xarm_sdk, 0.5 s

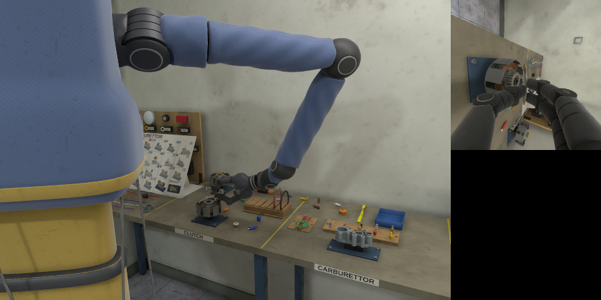R 478 -428 135, 52 77 -37, 20 31 93, 0, tips 0 -9 175, 15 8 177, -15 9 177. Base. Camera -862 -371 632, 97 -7 -22, -8 -100 -4
arm.set_servo_cartesian([477.7, -428.1, 135.5, 111.6, 0.3, 146.2])
arm.set_gripper_position(0)
arm.move_thumb(0.0, -9.4, 175.5)
arm.move_index(15.2, 8.4, 177.5)
arm.move_middle(-15.2, 8.6, 177.2)
base.move(0.0, 0.0, 0.0)

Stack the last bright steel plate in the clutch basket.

arm.set_servo_cartesian([480.7, -425.7, 122.3, 107.5, -0.6, 145.9])
arm.set_gripper_position(2)
arm.move_thumb(0.0, 11.1, 164.0)
arm.move_index(15.2, -8.6, 168.7)
arm.move_middle(-15.2, -7.6, 169.5)
